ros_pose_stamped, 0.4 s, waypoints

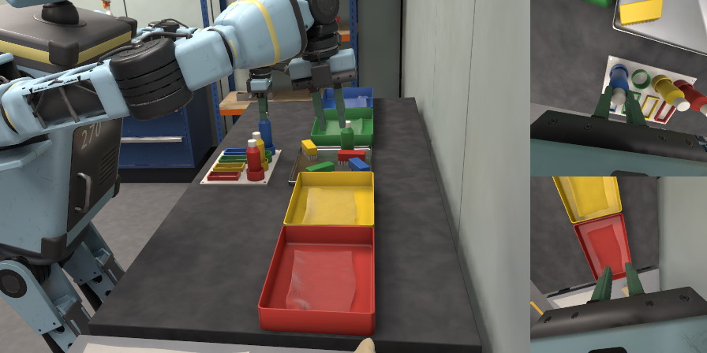R 604 -116 319, 13 -1 -99, 99 -4 13, 24. L 375 539 140, -1 2 -100, -3 -100 -2, 23. Base. Camera 632 -1043 618, -16 91 -39, 99 13 -8
right_pose: {position: {x: 0.6045, y: -0.1157, z: 0.3192}, orientation: {x: 0.719, y: 0.692, z: 0.044, w: 0.049}}
right_gripper: {position: 0.0239}
left_pose: {position: {x: 0.3746, y: 0.5392, z: 0.1400}, orientation: {x: -1.000, y: 0.016, z: 0.006, w: 0.008}}
left_gripper: {position: 0.0233}
base: {forward: 0.0000, left: 0.0000, turn_left: 0.000}

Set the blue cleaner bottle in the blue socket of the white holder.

right_pose: {position: {x: 0.6045, y: -0.1158, z: 0.3191}, orientation: {x: 0.719, y: 0.692, z: 0.044, w: 0.049}}
left_pose: {position: {x: 0.3746, y: 0.5392, z: 0.1237}, orientation: {x: -1.000, y: 0.016, z: 0.006, w: 0.008}}
left_gripper: {position: 0.0176}
base: {forward: 0.0001, left: -0.0001, turn_left: 0.000}
